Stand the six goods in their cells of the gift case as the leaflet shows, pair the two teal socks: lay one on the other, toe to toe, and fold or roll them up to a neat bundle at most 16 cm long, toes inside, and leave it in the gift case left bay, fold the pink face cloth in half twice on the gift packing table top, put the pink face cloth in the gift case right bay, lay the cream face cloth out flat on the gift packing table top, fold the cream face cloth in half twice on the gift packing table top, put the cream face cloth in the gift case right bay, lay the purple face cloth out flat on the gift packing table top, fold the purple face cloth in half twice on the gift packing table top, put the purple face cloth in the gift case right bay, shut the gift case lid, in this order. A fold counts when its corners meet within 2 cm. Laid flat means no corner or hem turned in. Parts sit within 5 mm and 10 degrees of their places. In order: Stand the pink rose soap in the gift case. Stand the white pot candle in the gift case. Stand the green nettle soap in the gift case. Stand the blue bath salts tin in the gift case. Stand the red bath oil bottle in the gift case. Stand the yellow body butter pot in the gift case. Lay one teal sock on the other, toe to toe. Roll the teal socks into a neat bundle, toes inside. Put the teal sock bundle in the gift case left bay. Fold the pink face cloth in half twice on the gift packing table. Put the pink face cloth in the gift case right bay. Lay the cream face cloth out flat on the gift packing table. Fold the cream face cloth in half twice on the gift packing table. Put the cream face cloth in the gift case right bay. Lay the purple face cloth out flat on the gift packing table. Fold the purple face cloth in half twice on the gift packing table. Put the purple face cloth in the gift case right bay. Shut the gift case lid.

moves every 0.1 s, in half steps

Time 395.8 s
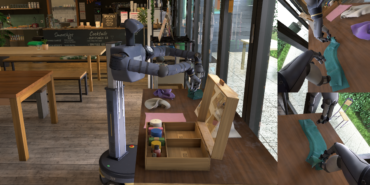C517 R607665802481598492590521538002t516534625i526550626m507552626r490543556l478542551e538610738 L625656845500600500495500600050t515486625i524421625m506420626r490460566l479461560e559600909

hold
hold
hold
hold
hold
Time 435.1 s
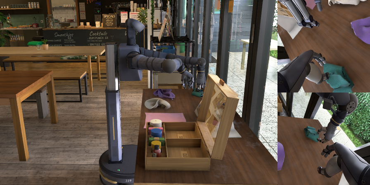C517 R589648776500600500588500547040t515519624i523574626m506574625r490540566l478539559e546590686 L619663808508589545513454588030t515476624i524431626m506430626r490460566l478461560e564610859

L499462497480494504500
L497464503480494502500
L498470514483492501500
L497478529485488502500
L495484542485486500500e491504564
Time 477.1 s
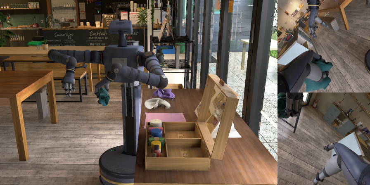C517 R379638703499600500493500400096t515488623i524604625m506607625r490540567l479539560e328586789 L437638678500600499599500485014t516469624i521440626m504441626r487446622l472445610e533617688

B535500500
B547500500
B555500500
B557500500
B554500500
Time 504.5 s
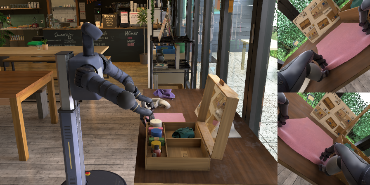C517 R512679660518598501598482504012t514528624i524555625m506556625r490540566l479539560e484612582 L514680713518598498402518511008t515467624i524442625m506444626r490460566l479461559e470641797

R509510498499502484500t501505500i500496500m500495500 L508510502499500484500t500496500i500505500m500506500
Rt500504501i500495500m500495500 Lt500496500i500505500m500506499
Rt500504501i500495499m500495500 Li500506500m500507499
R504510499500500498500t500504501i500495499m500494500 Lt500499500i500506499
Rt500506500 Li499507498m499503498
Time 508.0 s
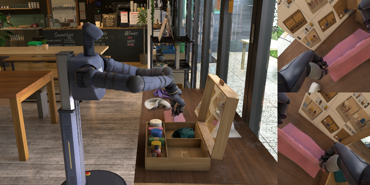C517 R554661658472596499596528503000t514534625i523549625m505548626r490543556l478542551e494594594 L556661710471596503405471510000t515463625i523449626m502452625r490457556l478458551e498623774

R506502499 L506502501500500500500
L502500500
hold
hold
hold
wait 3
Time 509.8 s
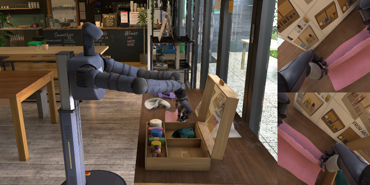C517 R564670657461592499592539503000t514534625i523549625m505548626r490543556l478542551e499600606 L566670710461592504409461510000t515463625i523449626m502453625r490457556l478458551e501622763

R508530500 L508530500502500502500
R504522499 L504524499
R502516498500500500500 L502516500
R502510500 L500510500
hold
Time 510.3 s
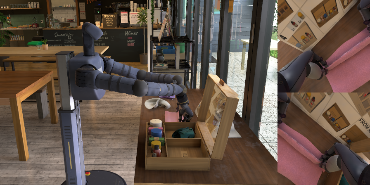C517 R565676657459591499591541503000t514534625i523549625m505548626r490543556l478542551e500603609 L567676709460591505409460510000t515463625i523449626m502453625r490457556l478458551e501624760

hold
hold
Rt503522492i498491496m500492495 Lt502481493i498509497m503507496r500500501l500500501
Rt502511496i501501500m501502498r500499502l501498502 Lt501492497i500500499m503498499r500501502l501502502
Rt501499499i501513501m501514500r500498505l500499504 Lt500504499i500489500m502487500r500501505l501501504
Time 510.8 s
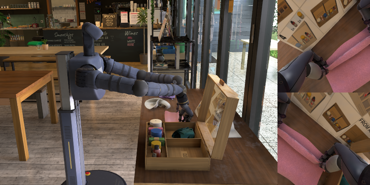C517 R565676657460592499591540503000t514534625i523549625m506550625r490542557l479541552e500604609 L567676709460592505409460510000t517463625i524447626m505450625r490457557l478459552e501624760

Rt501494499i500513500m501517500r500498509l501498505 Lt499508499i500487499m501483500r500502505l500502504
Rt501492500i500517499m500516500l500499504 Lt498511500i499487499m501484500r500501504l500501503
Ri500511499m500508500 Lt499507501i500493500m501491501
Rt500498500i501505500m500502500r500500502l500500502 Li500498500m501498500r500500502l500500502
Lr500500502
Rl501500502 Li500501500m500501500r500500502
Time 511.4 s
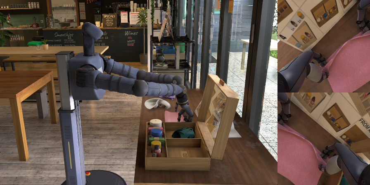C517 R565676657460591499591540503023t515528624i524566625m506566625r490540566l478539558e500604609 L567676710460591505409460510023t515472625i524434625m507434625r490459563l478460557e501624760

R502498500 L502498500r500500502l501500502
hold
R502496500l500500501 L502496500
R502496500 L502496500r500501501
R502498500 L502498498l500501501
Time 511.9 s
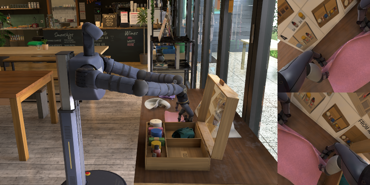C517 R566675657460591499591540503023t515528624i524566625m506566625r490540566l479539559e500603609 L568676710460591504409460510023t515472625i524435625m506434625r490459565l479460559e501624760

R502498500 L502500498r500501501
hold
L500498500
R500500500
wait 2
R504496501t500495500i500504500m500504500 L504496501t500504500i500496500m500496500
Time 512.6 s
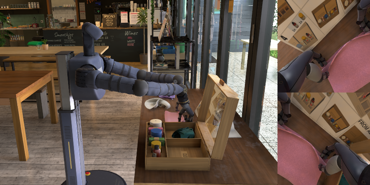C517 R566675657460592499591540503023t515528624i524566625m506566625r490540566l479539559e500603610 L568675710460592505409460510023t515472625i524435625m506434625r490460566l478461560e502623759

R508492500500500498500t500493500i500507500m500507500 L510492500500500498500t500506500i500493500m500493500
R512486501501500494500m500506500 L515484499499500494500m500494500
R516482501500500492500 L516478499498500489500
R512480503500500490500 L512474501499500485500
R505478503501500488500 L504474501498500483500
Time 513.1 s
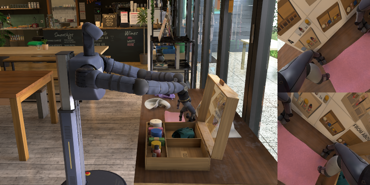C517 R570672658465594499594535503036t515521624i524573625m506572625r490540566l479539559e500602610 L572671709467594504406466510035t515478625i524428625m506428625r490460566l478461560e502622760

R502478500501500486500 L500476502498500483500
R502480502501500486500 L498476502498500483500e495496532
R500480500499500485500 L495476503499504485500
R498478502501500486500e496480481 L490474506498510489500
R492472500501498488500 L486476507496514491500
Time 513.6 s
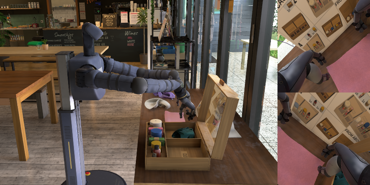C517 R570666658478597499597522503036t515521624i524573625m506572625r490540566l479539559e499598604 L572665710481598503403480514035t515478625i524428625m506428625r490460566l478461560e500622769

R486466497500496490500 L484478509495514493500
R481466494502496492500 L484478509497514493500
R480466496502496492500 L484478509499516494500
R480468496500496492500 L482480508497516493500
R482466496500496492500 L481480510497516493500
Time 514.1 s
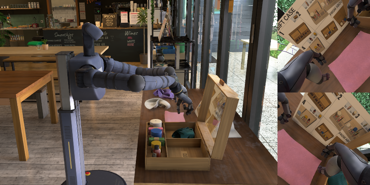C517 R566657657486599499599514507036t515521624i524573625m506572625r490540566l479539559e495593596 L568659712488599503405488528035t515478625i524428625m506428625r490460566l478461560e497622777

R480466496502496492500 L481480510497516493500
R480466496501496494500 L484478509497516493500
R481466494501496494500e485480476 L484478509497516495500
R481466494502496492500e486480479 L484478509497516495500
R480466496500496492500e484480478 L484478509497516493500
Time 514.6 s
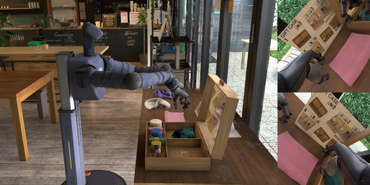C517 R561648656494600500599506510036t515521624i524573625m506572625r490540566l479539559e491588589 L563653715494600502410494543035t515478625i524428625m506428625r490460566l478461560e493621785

R480466496500496492500 L484478509497514493500
R484472497501496494500 L486484509499512496500
R489478496501498496500 L490486508499510496500
R492484498500498498500 L493490503498508498500
R494488499500498498500 L495494503498506498500
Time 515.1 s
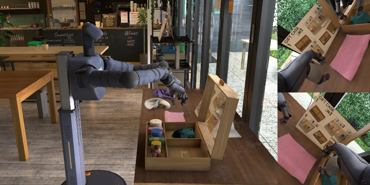C517 R558641655499600500599501513036t515521624i524573625m506572625r490540566l479539559e488585585 L560649717499600500415499552035t515478625i524428625m506428625r490460566l478461560e490620790

hold
L498500500500500500500
hold
hold
R504508501500500502500 L504504499500498502500
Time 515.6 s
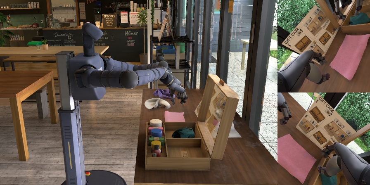C517 R557641655500600500599500514036t515521624i524573625m506572625r490540566l479539559e487585584 L560648717500600500415500553035t515478625i524428625m506428625r490460566l478461560e490620790

R508514502499502504500 L509508498501494504500
R514524503499502506500 L513514495503490507500
R520532504498504508500 L518520492503486507500
R523540505499504512500 L521526490504482509500
R528544504499504512500 L524530491504480511500
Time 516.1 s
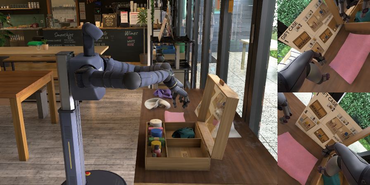C517 R561648656493600499599507511036t515521624i524573625m506572625r490540566l479539559e491588589 L563653715494600502410493544035t515478625i524428625m506428625r490460566l478461560e493621785

R529546506499504512500 L527530489504480511500
R529548506499504514500e522518540 L527530487506480511500
R529548506499504514500 L525530487506480511500
R527546506497506512500 L525532489504478511500
R525548505497506512500 L525532489504478511500
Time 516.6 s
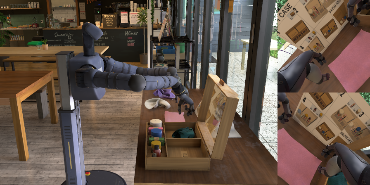C517 R568659657481598499598519508036t515521624i524573625m506572625r490540566l479539559e497594600 L569660713483598504405482527035t515478625i524428625m506428625r490460566l478461560e499621773

R523548505500504510500 L525532489504480509500
R516552503501502506500 L520542492505484507500
R508552502500500502500 L513552495503490507500
R502546500 L505552497501494504500
R500536500 L500544498
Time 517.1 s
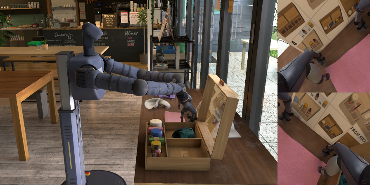C517 R572674658474597499596526505036t515521624i524573625m506572625r490540566l479539559e500603608 L575673710474596503404473512035t515478625i524428625m506428625r490460566l478461560e501624763

R500526500 L500532500500500498500
R500516500e501500504 L500518500
Re502496502 L500508500
hold
L498500500
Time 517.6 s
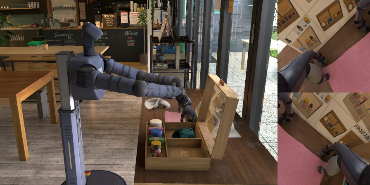C517 R572678658474597499596526505036t515521624i524573625m506572625r490540566l479539559e500604609 L575678711474597503404474512035t515478625i524428625m506428625r490460566l478461560e500626762

hold
hold
R498500500 L498500502
R496500501500500502500
R494500501 L496500501500500502500
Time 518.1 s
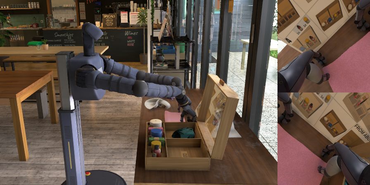C517 R572678658474597499596526505036t515521624i524573625m506572625r490540566l479539559e500604609 L574678711474597503404474512035t515478625i524428625m506428625r490460566l478461560e500626763

R492500500500500502500 L492500500
R490500498500500502500 L489500502502500502500
R490498500499500504500 L489500502501500504500
R490498500 L490498500e503494507
R490498500499500504500 L490498500501500504500
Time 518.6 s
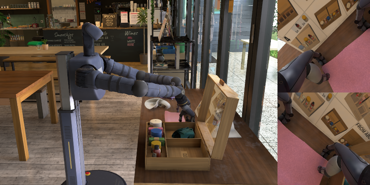C517 R569678658472596498596528505036t515521624i524573625m506572625r490540566l479539559e499604607 L572678711472596504405471512035t515478625i524428625m506428625r490460566l478461560e500626764

R490498500501500504500 L491498502501500504500
R492498500501500504500 L492498500499500504500
R494498501 L494498501499500504500
R496498501499500504500 L496498501
R496498501 L496496499502500502500
